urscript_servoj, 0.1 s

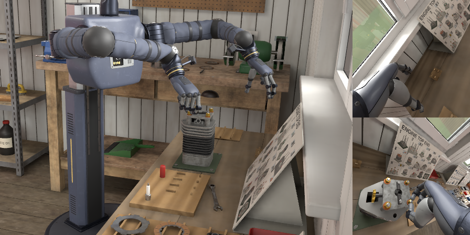R joints 100 22 -103 116 58 -87 106, 493 -28 175, 0 0 -100, 99 -15 0, 2, tips 17 35 106, 18 58 108, 7 45 62, -10 43 56, -22 42 51. L joints 104 70 -104 109 70 -59 44, 555 332 208, -1 0 -100, -100 4 1, 94, tips 15 8 124, 24 -101 125, 6 -101 125, -10 -41 66, -21 -39 60. Torso joints 640. Base. Camera 1395 -1182 608, -61 74 -29, 76 65 4
servoj([1.7394, 0.3874, -1.7974, 2.0255, 1.0062, -1.5121, 1.8496]) # right
rq_move(251) # right
set_thumb([0.017, 0.035, 0.106]) # right
set_index([0.018, 0.058, 0.108]) # right
set_middle([0.007, 0.045, 0.062]) # right
set_ring([-0.010, 0.043, 0.056]) # right
set_little([-0.022, 0.042, 0.051]) # right
servoj([1.8219, 1.2240, -1.8193, 1.9096, 1.2252, -1.0319, 0.7605]) # left
rq_move(6) # left
set_thumb([0.015, 0.008, 0.124]) # left
set_index([0.024, -0.101, 0.125]) # left
set_middle([0.006, -0.101, 0.125]) # left
set_ring([-0.010, -0.041, 0.066]) # left
set_little([-0.021, -0.039, 0.060]) # left
set_torso([0.640])
set_base([0.000, 0.000, 0.0000])

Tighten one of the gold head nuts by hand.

servoj([1.7268, 0.3370, -1.7821, 1.9886, 1.0407, -1.6135, 1.9759]) # right
rq_move(255) # right
set_thumb([0.020, 0.052, 0.095]) # right
set_index([0.022, 0.039, 0.096]) # right
set_ring([-0.010, 0.044, 0.056]) # right
set_little([-0.021, 0.042, 0.051]) # right
servoj([1.8218, 1.2249, -1.8193, 1.9096, 1.2260, -1.0312, 0.7594]) # left
set_thumb([0.015, 0.007, 0.124]) # left
set_little([-0.021, -0.039, 0.059]) # left
set_base([0.000, 0.000, 0.0002])
